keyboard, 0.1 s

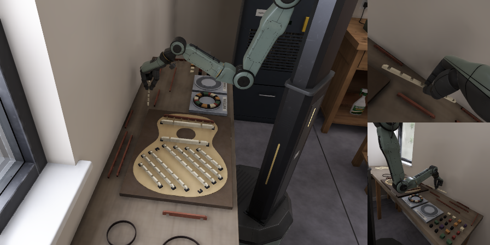R -135 785 1289, -7 100 1, -99 -7 7, 0, tips 19 45 149, 22 65 151, 8 53 78, -14 50 70. Base. Camera 865, 3 61 79, 100 -5 0

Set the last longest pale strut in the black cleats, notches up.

> d7 r2 s23 q2
